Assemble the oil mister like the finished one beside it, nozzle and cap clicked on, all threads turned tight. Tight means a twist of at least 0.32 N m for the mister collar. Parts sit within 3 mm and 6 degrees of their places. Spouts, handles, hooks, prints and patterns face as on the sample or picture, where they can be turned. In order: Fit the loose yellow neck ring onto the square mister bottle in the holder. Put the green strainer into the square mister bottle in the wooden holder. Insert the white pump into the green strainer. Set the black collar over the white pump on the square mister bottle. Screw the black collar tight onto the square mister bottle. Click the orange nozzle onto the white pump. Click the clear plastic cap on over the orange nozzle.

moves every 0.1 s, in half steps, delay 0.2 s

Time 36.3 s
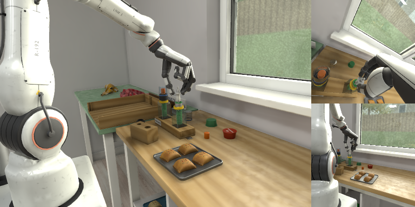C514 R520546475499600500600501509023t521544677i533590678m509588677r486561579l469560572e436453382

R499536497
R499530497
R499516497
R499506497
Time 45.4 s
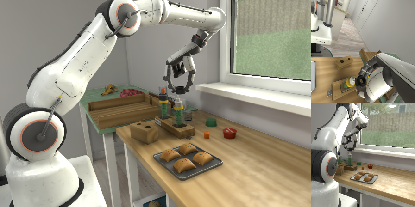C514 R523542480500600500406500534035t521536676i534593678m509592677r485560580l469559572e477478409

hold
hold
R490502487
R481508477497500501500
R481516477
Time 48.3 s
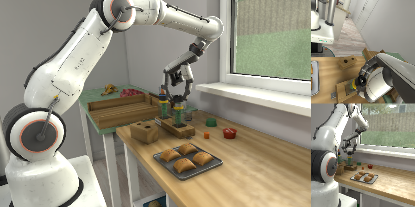C514 R520551476500600499406501534034t521537676i534593678m508593678r486561579l469559572e474475407

R500502496
R500508496
R500512496
R499516497
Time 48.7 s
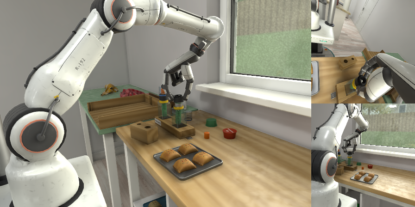C514 R521551476500600499406500534035t521537676i534593678m508593678r486561579l469559572e474475407

R499508497
hold
hold
R499500497
R499494497
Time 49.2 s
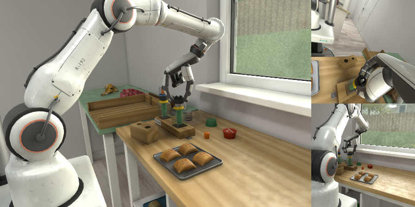C514 R521552476499600499406500534034t521536676i534592678m508592677r486561579l469559572e474475407

R498494499
R496496500
R496504498
R499510497
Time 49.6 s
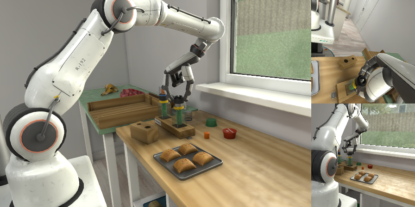C514 R521551476499600499406500534035t521536676i534592678m508592677r486561579l469559572e474475407

R499508497
Rt501520495m500494498
hold
hold
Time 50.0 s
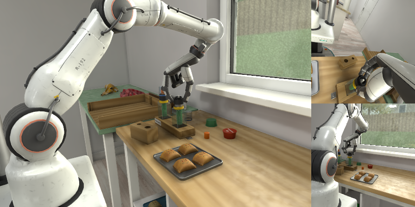C514 R520553476499600499406500534035t521536676i534592678m508592677r486561579l469559572e474475407

R499502497500522500500
R499502497500546500500
R500502496501564498500
R499502497502580496500
R500502496502588496500
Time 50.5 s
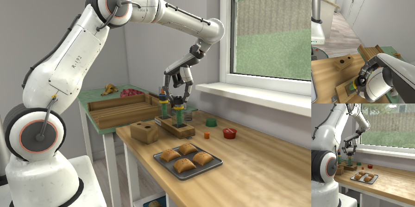C514 R520553476499600498416500554035t520536676i534592678m509592677r486561579l469559572e472472404

R502502496503588497500
R502502496503588497500
R500500496502582496500
R500500496502576496500
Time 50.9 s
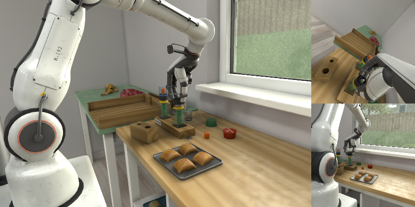C514 R521553476498600499467501594035t520536676i535592678m509592677r486561579l469559572e459461392

R500500496502570496500
R500500496500562496500
R499500497500556496500
R499500497500548496500
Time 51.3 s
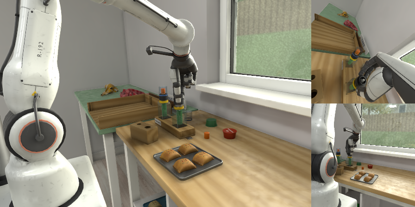C514 R521553476498600499516501599035t520536676i535592678m509593677r486561579l469559572e445455383

R499500497499542497500
R499500497499540497500
R499500497499536497500
R499500497498534499500
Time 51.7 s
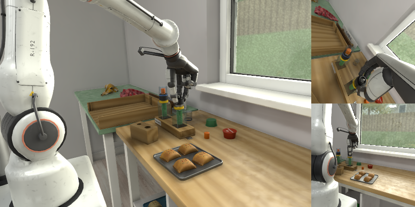C514 R521553476499600500552501585035t520536676i535592678m509593677r486561579l469559572e438453379

R499500497500534500500
R499500497500536500500
R499500497498536499500
R501500498498540499500
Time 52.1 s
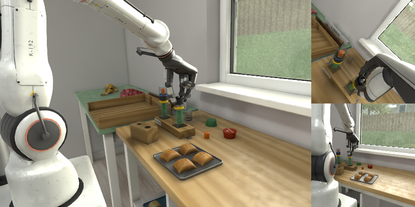C514 R521553476499600500576500565035t520537676i535592678m509593677r486561579l469559572e435453378

R501500498500548500500t504520495
R501500498500558500500
R501500498498568499500
R501500498498580499500
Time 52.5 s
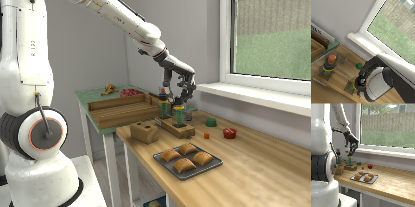C514 R521553476499600501593500537035t520537676i535592678m509593677r486561579l469559572e435453380

R501500498498588499500
R501500498497592501500
R499502497499594502500
R499502497499592502500
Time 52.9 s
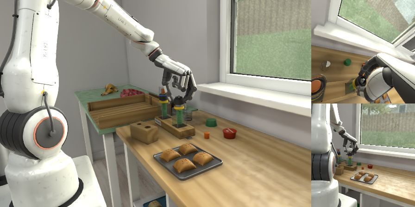C514 R521553475501600501597500475035t521537676i535592678m509593677r486561579l469559572e439455390

R499502497499592502500
R499502497498590504500
R499504497498592504500
R496504498498592504500
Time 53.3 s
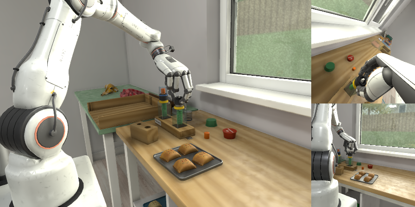C514 R521553475501600501558500418035t521537676i535592678m509593677r486561579l469559572e448464408

R496504498501588503500t502515497i498492498m500495499
R498504499501574503500t501505499i499497499m500498499
R499504497503556503500t500499500i500501500m500501500
R499504497503530503500t501499500m500501500
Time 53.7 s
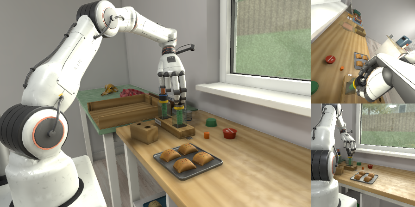C514 R521553475502600500494500400035t520536676i534593678m509593678r486561579l469559572e460477422

R499502497t501499500i500502500m500502500
Rt501498500i500503500m500503500
R499500497501500503500t501495500i500507500m500507500r500499502l500499502
R499500497t502495500
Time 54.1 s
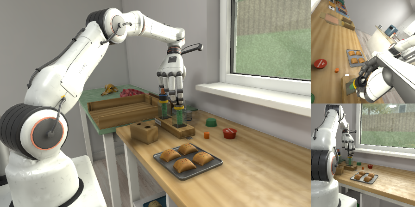C514 R521553476501600500475500403039t520534676i534594678m509595677r486561579l469559572e465482424

Rt501498500r500497508l501497507
R498498499500496500500t501502500i499501500r500498506l501499504
R498496499500478500500t500502500l501498508
R499496497500456500500r500500503l501499506
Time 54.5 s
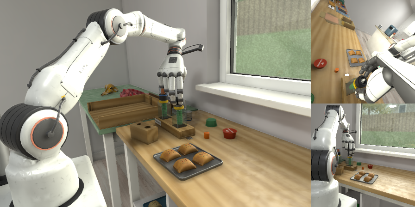C514 R521554476500600500475500403050t521530676i534601678m509601677r486558585l469557577e466482424

R496496498500434500500r500500503l501498504
R496496498500416500500r500500503l501500502
R496496500500408500500r500500503
R498494499501408498500r500500503
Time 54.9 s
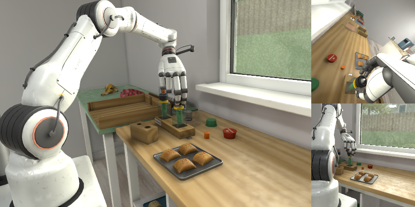C514 R521554476500600500514500401049t521531676i533601678m509601677r486558590l470555584e460476421

R498494499501410498500r500500503
R496494498501408498500
R497496497501408498500
R498496495503410499500
